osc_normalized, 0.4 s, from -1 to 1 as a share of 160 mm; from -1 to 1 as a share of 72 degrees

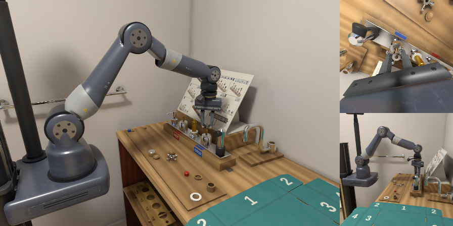R 616 -52 146, 0 0 -100, -71 70 0, 28. Base. Camera 51 -730 510, 46 82 -34, 87 -49 -1

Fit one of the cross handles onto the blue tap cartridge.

[0.002, 0.000, -0.012, 0.000, 0.000, 0.000, 1.00, 0.000, 0.000, 0.000]
